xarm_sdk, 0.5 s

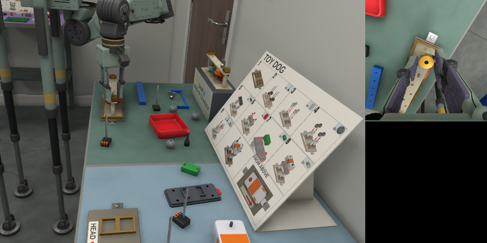R 358 -477 88, 0 0 -100, -91 -42 0, 30. Base. Camera 366 -1424 497, 20 86 -46, 98 -17 10
arm.set_servo_cartesian([357.6, -476.5, 88.3, -179.9, 0.0, -65.4])
arm.set_gripper_position(211)
base.move(0.0, 0.0, 0.0)

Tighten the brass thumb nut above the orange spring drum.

arm.set_servo_cartesian([356.8, -476.2, 88.4, -180.0, 0.1, -2.0])
arm.set_gripper_position(208)
base.move(-0.1, 0.0, 0.0)
